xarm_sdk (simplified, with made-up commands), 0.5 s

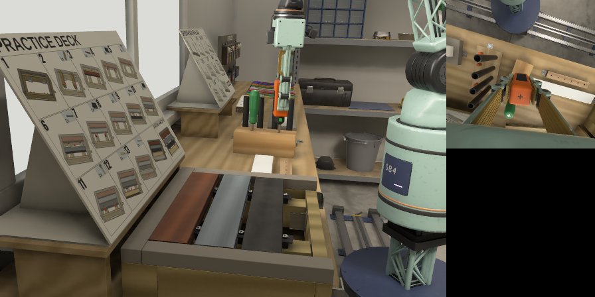R 549 -75 169, 1 -1 -100, 37 93 0, 41. Base. Camera 1185 1057 388, -35 -89 -28, -93 36 3
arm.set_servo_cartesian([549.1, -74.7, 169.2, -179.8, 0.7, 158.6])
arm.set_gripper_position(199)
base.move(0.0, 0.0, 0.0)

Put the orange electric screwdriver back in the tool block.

arm.set_servo_cartesian([549.4, -74.6, 165.1, -179.8, 0.7, 158.6])
arm.set_gripper_position(268)
base.move(0.1, 0.1, 0.0)
